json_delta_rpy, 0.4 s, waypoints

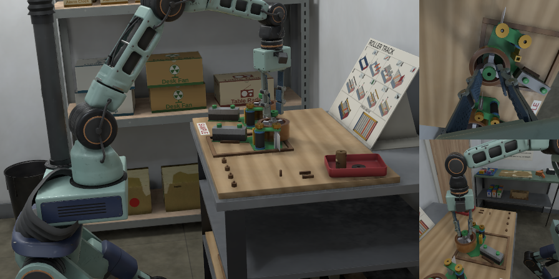R 547 217 120, 1 1 -100, -91 -42 -1, 34. Base. Camera 160 -1558 614, 10 95 -31, 99 -12 -5

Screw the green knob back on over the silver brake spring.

{"arm": {"position": {"x": 0.3, "y": -0.3, "z": -0.1}, "rotation": {"roll": -0.1, "pitch": 0.0, "yaw": 4.0}, "grip": 0.13}, "base": {"forward": 0.0, "left": -0.1, "turn_left": 0.0}}
